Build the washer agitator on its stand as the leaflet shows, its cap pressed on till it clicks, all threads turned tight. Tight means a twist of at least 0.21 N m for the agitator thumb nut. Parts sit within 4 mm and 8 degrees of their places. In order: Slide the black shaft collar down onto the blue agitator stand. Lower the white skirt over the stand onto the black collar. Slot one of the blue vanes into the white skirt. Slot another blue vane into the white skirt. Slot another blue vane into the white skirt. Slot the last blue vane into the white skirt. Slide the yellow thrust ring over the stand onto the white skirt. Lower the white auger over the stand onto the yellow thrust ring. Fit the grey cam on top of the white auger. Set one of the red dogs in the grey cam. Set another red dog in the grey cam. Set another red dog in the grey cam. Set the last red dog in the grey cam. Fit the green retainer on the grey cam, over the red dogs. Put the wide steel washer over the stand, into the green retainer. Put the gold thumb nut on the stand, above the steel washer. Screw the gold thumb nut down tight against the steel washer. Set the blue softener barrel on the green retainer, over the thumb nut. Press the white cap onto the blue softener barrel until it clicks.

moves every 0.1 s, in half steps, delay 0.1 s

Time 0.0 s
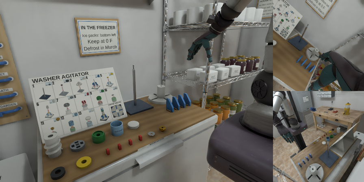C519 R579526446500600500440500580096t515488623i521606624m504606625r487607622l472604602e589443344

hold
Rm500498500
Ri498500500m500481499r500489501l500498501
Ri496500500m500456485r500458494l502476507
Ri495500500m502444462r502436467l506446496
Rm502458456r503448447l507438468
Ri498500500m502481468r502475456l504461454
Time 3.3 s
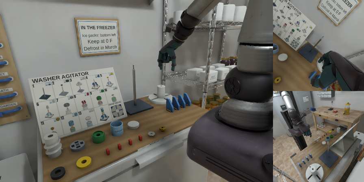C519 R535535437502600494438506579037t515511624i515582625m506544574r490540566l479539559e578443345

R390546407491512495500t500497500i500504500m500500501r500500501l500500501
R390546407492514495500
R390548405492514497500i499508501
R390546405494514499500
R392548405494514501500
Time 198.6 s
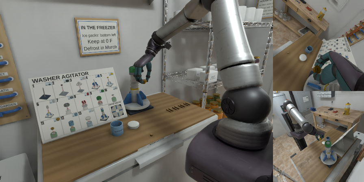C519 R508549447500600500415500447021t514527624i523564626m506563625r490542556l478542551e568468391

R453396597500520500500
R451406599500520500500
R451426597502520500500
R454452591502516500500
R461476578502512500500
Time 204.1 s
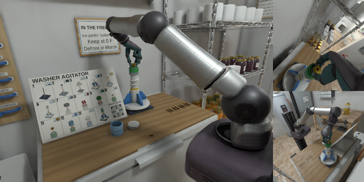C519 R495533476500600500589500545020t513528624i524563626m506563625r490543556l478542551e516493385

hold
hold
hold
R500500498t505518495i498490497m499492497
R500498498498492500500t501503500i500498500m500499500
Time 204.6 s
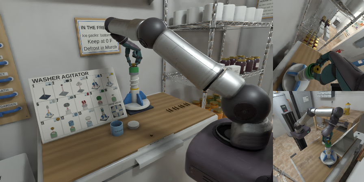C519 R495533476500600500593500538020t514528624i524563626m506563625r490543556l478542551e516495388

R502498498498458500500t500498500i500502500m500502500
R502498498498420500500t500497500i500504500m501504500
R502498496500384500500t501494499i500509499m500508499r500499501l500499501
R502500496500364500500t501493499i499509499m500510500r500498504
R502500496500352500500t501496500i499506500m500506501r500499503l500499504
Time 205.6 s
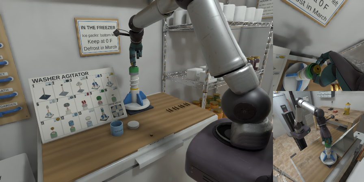C519 R495534476501600498479502598038t515520624i523573625m506573626r490541564l478539558e541468372

R500492502504370502500
R502492502502364502500l500500501
R502492502502356504500
R500494502499348506500
R500494502499346506500
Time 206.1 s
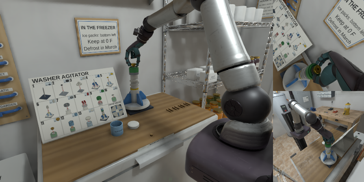C519 R495533476503600500411502545037t515521624i524573625m506573626r490541566l478539560e557468386

R502494500497352506500
R504494500498360504500
R506496499498386504500
R508498499498424502500
R508500497
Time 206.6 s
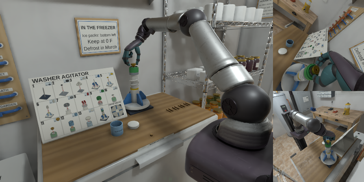C519 R494533477500600501410501456037t515521624i524573625m506573626r490541566l478539560e557486412

hold
hold
hold
hold
Rt500504501i500495500m500495500
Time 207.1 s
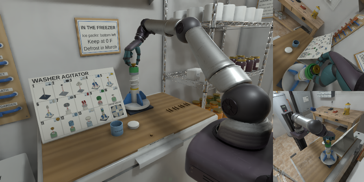C519 R495533477500600500415500447037t515521624i524573625m506573626r490541566l478539560e554493416

hold
R502500498500502502500t500504500i500495500m500494500
Rt500506500i500494500m500494500
Rt500506500i500495500m500494500
R502498498500508500500t500505500i500497500m500494500
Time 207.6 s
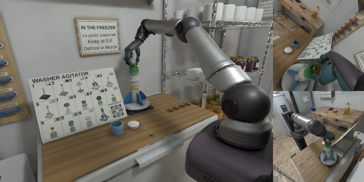C519 R495533477500600500415500447025t515526625i524566626m506565626r490541566l478539560e555493416

R502500498500540500500t500500499i500500499m500494500e515450459
R502500498500576498500t501508498i499495499m500497499
R504498496502612500500t502519494i499490497m500494496r500500497l501500498
R504498496502634500500t504529490i498485496m499490494
R505498494502646500500t505530489i498485495m499488494r500500497l501500497
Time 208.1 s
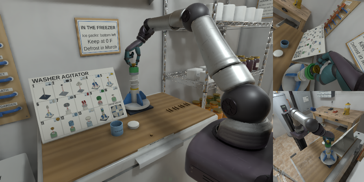C519 R495533477501600500401501484020t513528624i524564625m506562625r490541565l479539559e558482408

R505498494502652500500r500500497l501500497
R503498494502648500500
R503498494502642500500t508528490r500500497l500500498
R501498494502634500500r500500497l500500498
R501498494502630500500
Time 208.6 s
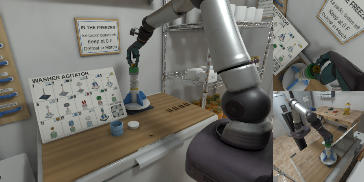C519 R496533477501600499439502579018t513529624i524564625m506562625r490540560l479539554e553466379

R498498496504628500500r500501497l500501498
R498498496504634498500e381536451
R498498496504642498500
R496498498502650496500i497484495r500501498l500501499
R496498498502652496500
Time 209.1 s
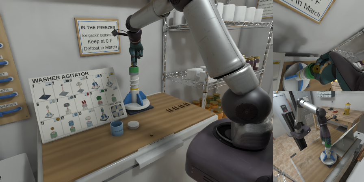C519 R496533476500600498515502599019t513529624i524564625m506561625r490541557l479540552e538470371

R496498498502650496500
R496498498502646496500t508529489i498485495m500489495r499501499l500501499
R496498498502618498500
R498500498500574498500
hold
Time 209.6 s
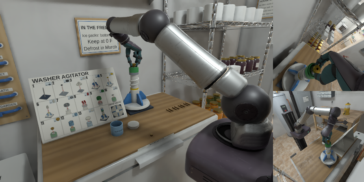C519 R496533476500600500589500546019t512529624i524564626m506562625r490542556l478542551e517490383

Rt510529489r500501500
R500498500500504500500
hold
hold
Rt509527490
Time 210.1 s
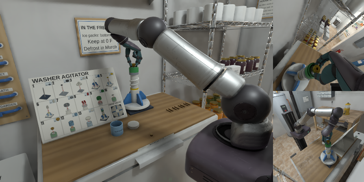C519 R496533476500600500593500538019t513529624i524564626m506562625r490543556l478542551e516495388

R500498502t505514497i498493498m500494498
R500496502500492500500t500499500i500501500m500501500
R500496504500458500500t500498500i500502500m500502500
R500496502500420500500t500496500i501504500m500504500
R502496500500384500500t502492500i500509500m500510500r500498502l500499502
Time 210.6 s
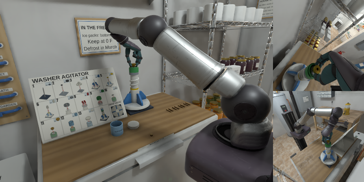C519 R495533476500600500589500546024t512526624i524566626m506564626r490543556l478542551e516494386

R502498496500364500500t502493500i500507500m500510500r500498504l500499503
R502500496500352500500t502496500i499504500r500498507l501498506
R502500498502348500500t501500500m500502500r500500505l501499504
R502500498502350502500m500499500r500500503l500500503
R500498498502358502500r500500502l500500502
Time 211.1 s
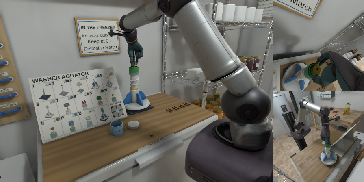C519 R496533476501600498507502600038t515520624i524573626m506574626r490541563l478540557e536470371

R500496500502366502500r500500502
R500494500504370502500r500500502
R502492502504370504500r500500502l501500501
R502494502502364504500l501500501
R502492502502356504500r500499501
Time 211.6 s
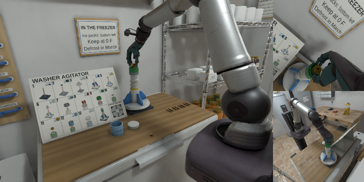C519 R495534476502600499433502575037t515521624i524573626m506573626r490541565l478540558e553466379

R500494502500350504500l500499501
R500494502499346506500
R502494500497352506500
R504496500497362506500
R506496499498386504500
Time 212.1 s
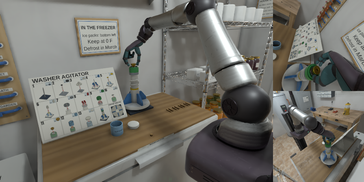C519 R494533477501600501401501486037t515521624i524573626m506573626r490540566l478539560e559477402

R508498499498426502500
hold
hold
hold
hold
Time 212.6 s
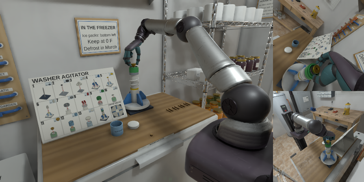C519 R495533477500600500415500447037t515521624i524573626m506573626r490540566l478539560e555492416

hold
R500500498t500505500i500494500m500494500
hold
R500502498t500505500i500494500m500494500
R502502498500502500500t500505500i500493500m500494500
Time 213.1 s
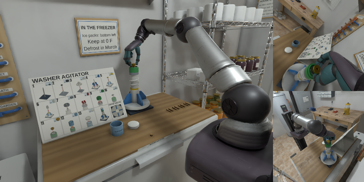C519 R495533477500600500415500447027t515525624i524567626m506567626r490540566l478539560e555493416

Rt500504500i500494500m500494500
R502500498500508500500t500500499i500499500m500494500
R502500498500540500500t500501500i500497499m500499500e516450462
R502500498500576500500t501512497i499491497m500495497r500500499l501501499
R504498496502612500500t502523494i498487496m499492496r500500497l501500497
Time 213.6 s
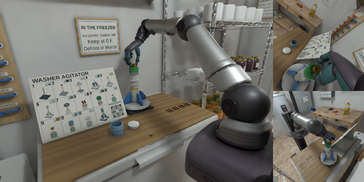C519 R494534477500600500410500456023t515526624i524565626m506563626r490540566l478539560e555491415

R506498497502634500500t504529490i497484495m499488494
R504498496502646500500t506529489r500500497l501500497
R504498496502650500500t507529489i497484494m500488494r500500497l501501497
R505498494502646500500m500488495
R503498494502638502500i497483494r500500497l500500498
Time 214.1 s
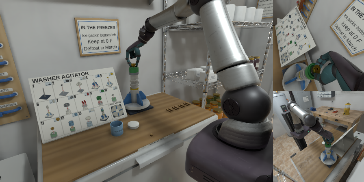C519 R495534477501600499410502543019t513529624i524564626m506561625r490540561l479540555e559471392

R501498494502630500500r500501497l500500498
R501498494502626500500
R499498494502626498500e399516434
R498498496504634498500r500501498l500501498
R498498496504642498500
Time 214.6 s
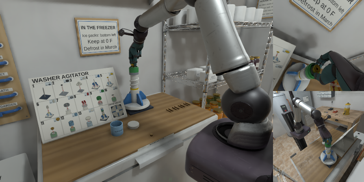C519 R496534477500600498475502597019t514529624i524564626m507561625r490541558l479540553e548466375

R496498496502648496500
R496498498502652496500t506528489r500501499l500501499
R496498498502650496500
R496498498502648496500
R496498498502620498500
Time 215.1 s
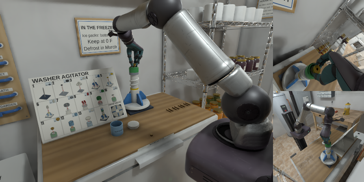C519 R496534476500600499567501574019t512528624i523563626m506561625r490542556l478541551e523480374

R498498498500578498500t509529489r499501499
R498498498
hold
hold
R498498500500502500500
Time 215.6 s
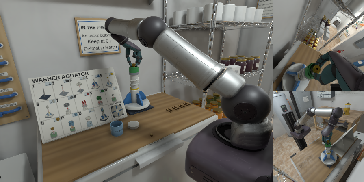C519 R496534476500600500592500538019t513528624i523563626m506561625r490543556l478542551e516494387

hold
hold
hold
R500496502500498500500t505515496i499491498m499494498
R500494502500492500500t501500500i500499500m500499500
R500494502500458500500t500498500i500502500m500502500
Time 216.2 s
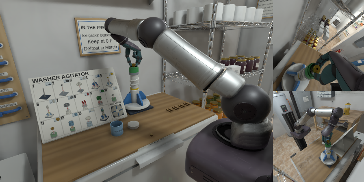C519 R496533476500600500593500538020t513527624i524564626m506562626r490543556l478542551e516495388

R500494502500420500500t500496500i500504500m501504500
R500496498500382500500t501492499i500510499m500511499r500499502l500499501
R502498496500362500500t502493500i500508499m500511499r501497503l501498505
R502500496500352500500t502497500r500498506l500499504
R502500498500348500500i500501500m500502500r500499504l501498504
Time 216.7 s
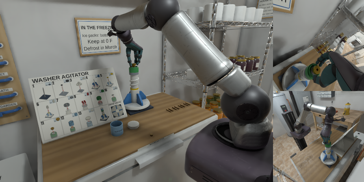C519 R496533477500600499555501584039t514519624i524573625m506573625r490541558l478540553e522481375

R500500498502352500500t501502500l501499504
R498498498502358502500r500500502l501499504
R500496498502364502500m500499500r500500502l500501503
R500494500504368502500r500500502l500500502
R500494502504370504500r500500502
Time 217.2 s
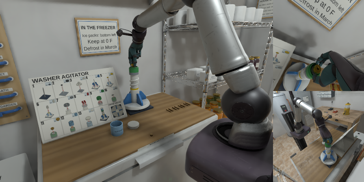C519 R495534476501600498462502593037t515521624i524573625m506573625r490540563l478539559e546467374

R500494502502364504500r500500502
R500494502502356504500r500500502
R500494502500350504500
R500492502499346506500r500500501
R502494500497352506500
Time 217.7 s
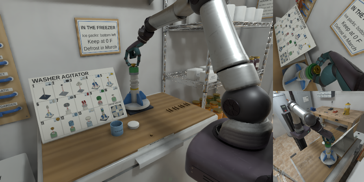C519 R495534477502600501403502525037t515521624i524573625m506573625r490540566l478539559e559470391

R502494500497362506500
R504498498498386504500
R506498499498426502500
R506500497
hold
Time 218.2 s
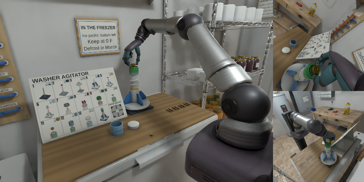C519 R494533477500600501413500450037t515521624i524573625m506573625r490540566l478539559e556490414

hold
R502500496500498500500
R502500498
hold
hold
R502500498t500504500i500495500m500496500
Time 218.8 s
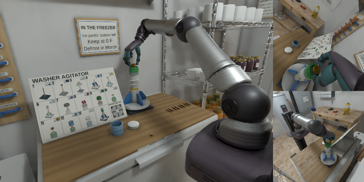C519 R495533477500600500415500447037t515521624i524573625m506573625r490540566l478539559e555492416

hold
R500502498500502500500t500504500i500495500m500496500
Rt500503500i500495500m500496500
Rt500503500i500495500m500496500
R502500498500508500500t500503500i500495500m500496500
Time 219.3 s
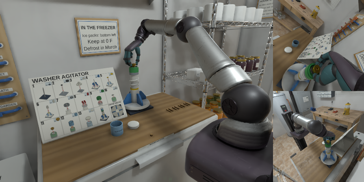C519 R495533477500600500415500447027t515525624i524567626m506567625r490540566l478539559e555492416

R502500498500540500500t500504500i500500499m500496500e516450462
R504500498500576500500t500499500m500496500
R504498496500612500500i500501500m500496500
R505498494500634500500i500501500m500496500
R504498496502646500500t501509499i499498500m500498499
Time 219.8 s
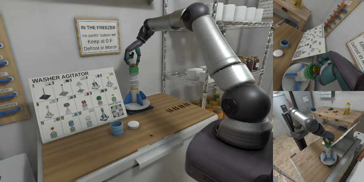C519 R495534477501600500401501484025t514524624i524566625m506563626r490540566l478539559e558482408

R506500497502652500500t502521495i499493498m500493497r500500497l501501498
R506498497504648500500t503529490i498488496m499488494
R502498496504638502500t505528490i498488496m499487494r500500497l501501497
R500498496504630500500i498487496m499485493r500500497l501500497
R500498496502626500500i498486496
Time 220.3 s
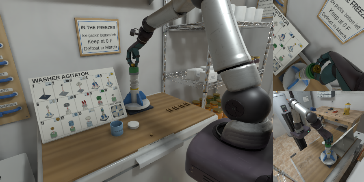C519 R496534477501600499432501573019t513530624i523565625m506562625r490540563l479540557e556467383

R500496498502626500500r500500497l500500498e399518434
R500496498502632500500m500486494r500500497l500500498
R498496498504642498500
R498496498504650496500r500501497l500501498
R498496498504654496500
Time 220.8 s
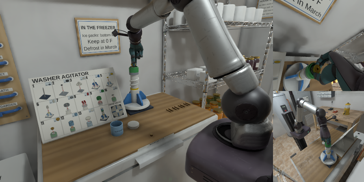C519 R496534476499600498513502599019t514529624i523565625m507561625r490540559l479540554e538470371

R498496498502652496500
R498496498502646496500t505528490i499488496m499487494r500501499l500501499
R498498498500620496500
R498498498500578498500
Rt508528490r499501499l500501499
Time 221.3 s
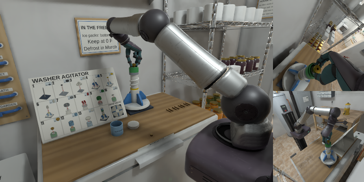C519 R495534476500600500588500547019t512529624i524564625m506562625r490542557l478541552e517490382

hold
hold
hold
hold
R500494500t504514496i499494498m500493497
R500492500500492500500t499500500i500499500m500499500
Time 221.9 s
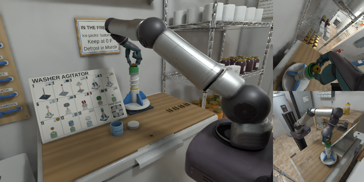C519 R495534476500600500593500538019t513529624i524564625m506562625r490542556l478542551e516495388

R500492500500460500500t500498500i500502500m500502500
R502492500500420500500t500496500i500504500m500504500
R502494498500384500500t502493499i500509500m500510499r500499502l500499501
R502498498500362500500t502493500i500508500m500510499r501497503l501498505
R502500498502352500500t502496500i499504500m500507499r500498506l500499503
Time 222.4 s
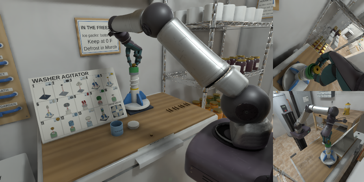C519 R495533476500600499570501571033t513523624i524571625m506570625r490542557l478542551e519486379

R502502498502348500500m500502500r500499504l501498505
R500500498502350500500t501501500m500499500r500500503l500500503
R500500498502358500500r500500502l500500502
R500496500504364502500r500500502l500500502
R500494500504370502500r500500502
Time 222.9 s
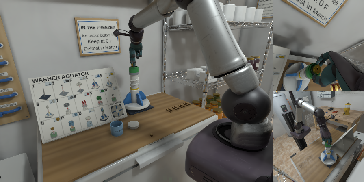C519 R495534476501600498479502598037t515521624i523573625m506573625r490540563l478540557e541468372

R502492502504370504500r500500502
R502494502502364504500r500500502l501500501
R500494502500356504500
R500494502500350504500l501499501
R500494500499346506500
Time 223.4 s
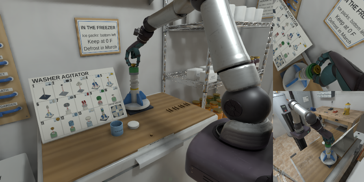C519 R495534477503600500410502544037t515521624i523573625m506573625r490540565l479540559e557468386

R502494500499352506500
R504496500497362506500
R506496501498386504500
R506500499498426502500
R506500497
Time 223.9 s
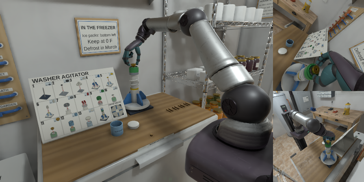C519 R494533477500600501410500456037t515521624i523573625m506573625r490540566l479539560e557486411

hold
hold
hold
hold
Rt500504500i500496500m500496500
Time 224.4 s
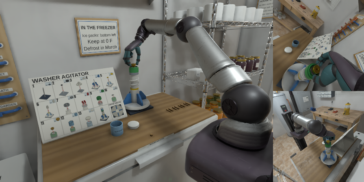C519 R495533477500600500415500447037t515521624i523573625m506573625r490540566l479539560e555492416

R502502498
Rt500504500i500496500m500496500
R502504498500502500500t500503500i500496500m500496500
Rt500503500i500496500m500496500
R502500498500508500500t500503500i500496500m500496500
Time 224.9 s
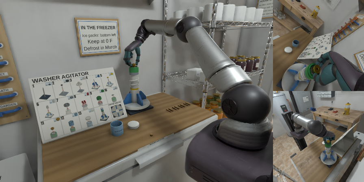C519 R495534477500600500415500447027t515525624i523568625m506568625r490540566l479539560e555492416

R502498498500540500500t500504500i500501500m500496500
R502498498500576500500t500499500m500496500e528414427
R502498496500612500500m500496500
R503498494500632500500t501500500m500501500
R504500496502646500500t502513497i500495499m500496498r500501499l500500499
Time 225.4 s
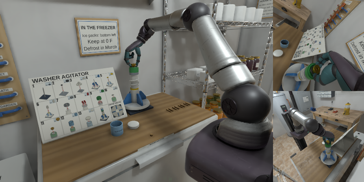C519 R495534477501600500401501484026t514525624i523568625m506563625r490540566l479539560e558482408

R506500497502652500500t503525493i499490497m499492496r500500497l500500497
R504498496504648500500t504530489i498487496m499487494l501500497
R500496496504638502500t505527490r500500497
R500496496504630500500i498487497m500488495r500500497l501501497
R500496496502626500500i499487496
